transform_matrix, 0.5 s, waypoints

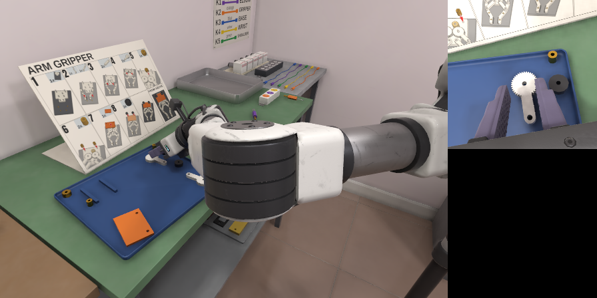R 852 35 45, 79 4 -61, 4 -100 0, 30. Base. Camera 362 499 467, 43 -73 -53, -85 -53 4
matrix: 0.611 0.041 0.790 0.852 0.021 -0.999 0.035 0.035 0.791 -0.005 -0.612 0.045; gripper: 0.030
base: 0.000 0.000 0.000

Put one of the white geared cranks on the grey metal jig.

matrix: 0.611 0.042 0.790 0.853 0.022 -0.999 0.036 0.035 0.791 -0.005 -0.612 0.020
